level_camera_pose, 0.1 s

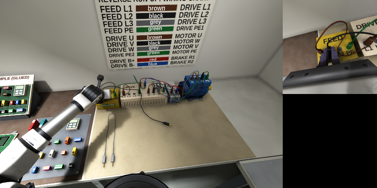R -222 512 532, -8 70 71, 99 0 11, 11. Base. Head -6 43. Camera 609, 0 69 73, 100 0 0
R444628383492570571599500511011 B500500500 E500500

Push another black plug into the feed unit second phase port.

R444632383492571570599500511000
